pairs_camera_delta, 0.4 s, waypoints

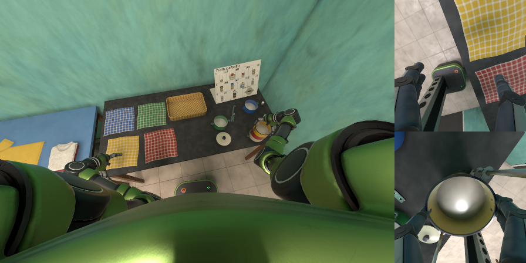R 487 -28 971, 1 44 90, 73 61 -30, 112, tips 0 -63 146, 12 65 147, -12 65 147. L -497 208 785, 0 43 90, 24 -87 42, 126, tips 0 75 145, 12 -74 147, -12 -74 147. Base. Camera 1002, 0 -43 -90

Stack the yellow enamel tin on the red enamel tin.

R: position x=+0 y=+0 z=+0 rotation rx=+0.1 ry=-0.1 rz=+0.0 grip=+15 thumb thumb_x=+0 thumb_y=-11 thumb_z=+0 index index_x=+0 index_y=+9 index_z=+0 middle middle_x=+0 middle_y=+9 middle_z=+0 | L: position x=+0 y=+0 z=+0 | base forward=+0 left=+0 turn_left=+0.0
